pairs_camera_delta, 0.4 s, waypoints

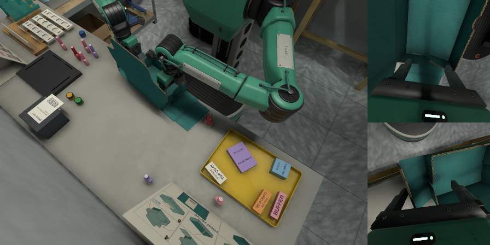R -216 -275 914, 21 62 76, 69 46 -56, 110. L -43 -135 828, 1 46 89, 68 -66 33, 84. Base. Camera 752, -1 -46 -89

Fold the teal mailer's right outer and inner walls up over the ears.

R: position x=+10 y=-6 z=-33 rotation rx=-14.4 ry=+12.9 rz=-7.0 | L: position x=+0 y=+4 z=+10 rotation rx=+0.0 ry=-0.3 rz=+0.0 grip=+1 | base forward=+0 left=+0 turn_left=+0.0
